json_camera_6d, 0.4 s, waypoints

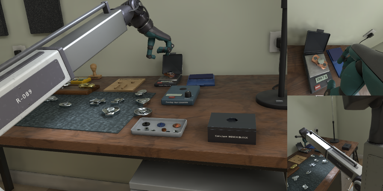R 69 -151 1177, 9 95 31, 92 -20 34, 25, tips 16 18 107, 16 78 105, 7 36 86, -8 31 78, -18 32 70. Base. Camera 348, -10 -94 -31
{"arm": {"position": [0.069, -0.151, 1.177], "rotation": [-0.387, -0.253, 0.887, 0.918, -0.197, 0.344], "gripper": 0.025, "thumb": [0.016, 0.018, 0.107], "index": [0.016, 0.078, 0.105], "middle": [0.007, 0.036, 0.086], "ring": [-0.008, 0.031, 0.078], "little": [-0.018, 0.032, 0.070]}, "base": [0.000, 0.000, 0.000]}

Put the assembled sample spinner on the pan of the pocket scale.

{"done": true}
